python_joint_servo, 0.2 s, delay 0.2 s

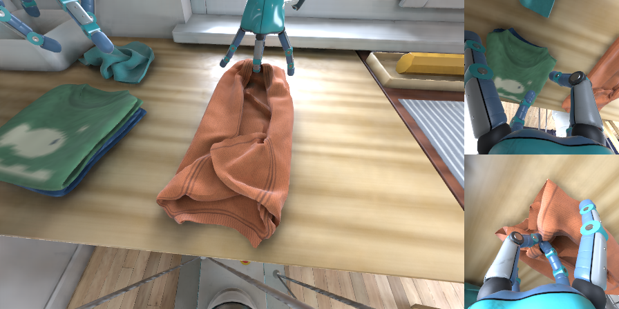R joints 73 18 -70 61 74 -83 -112, 527 -57 36, -1 0 -100, -98 21 1, 0, tips 0 -8 121, 76 0 122, 0 4 119, -80 0 120. L joints 84 62 -83 116 -89 78 35, 409 221 144, -1 0 -100, 82 -58 -1, 36, tips 0 25 123, 96 0 109, 0 -24 123, -93 0 111. Torso joints 401. Base. Head 0 56. Camera 148 0 240, 56 0 -83, 0 -100 0
right.servo_j([1.277, 0.307, -1.218, 1.065, 1.283, -1.452, -1.953])
right.gripper.move(0.000)
right.move_thumb(0.000, -0.008, 0.121)
right.move_index(0.076, 0.000, 0.122)
right.move_middle(0.000, 0.004, 0.119)
right.move_ring(-0.080, 0.000, 0.120)
left.servo_j([1.459, 1.084, -1.449, 2.022, -1.550, 1.355, 0.618])
left.gripper.move(0.036)
left.move_thumb(0.000, 0.025, 0.123)
left.move_index(0.096, 0.000, 0.109)
left.move_middle(0.000, -0.024, 0.123)
left.move_ring(-0.093, 0.000, 0.111)
torso.move(0.401)
base.move(0.000, 0.000, 0.000)
head.move(0.002, 0.977)

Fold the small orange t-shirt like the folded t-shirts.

right.servo_j([1.292, 0.378, -1.191, 1.275, 1.301, -1.532, -1.820])
right.move_thumb(0.000, 0.017, 0.100)
right.move_middle(0.000, -0.026, 0.089)
right.move_ring(-0.084, 0.000, 0.117)
left.move_index(0.096, 0.000, 0.108)
left.move_middle(0.000, -0.025, 0.123)
left.move_ring(-0.096, 0.000, 0.108)
